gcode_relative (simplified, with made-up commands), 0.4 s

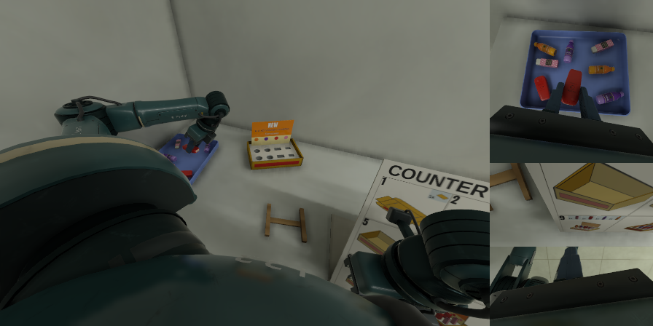R 269 -68 91, -1 0 -100, 54 -84 0, 0. L 320 523 83, -29 48 -83, 94 29 -16, 30. Base. Head 42 44. Camera 91 55 462, 54 48 -69, 67 -74 0

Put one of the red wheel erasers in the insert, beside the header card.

T1 G91 G1 X0.0 Y0.0 Z0.0 A0.0 B0.0 C0.0 S0.3
T2 G91 G1 X31.1 Y-31.3 Z32.8 A-9.9 B9.1 C-35.1 S18.3
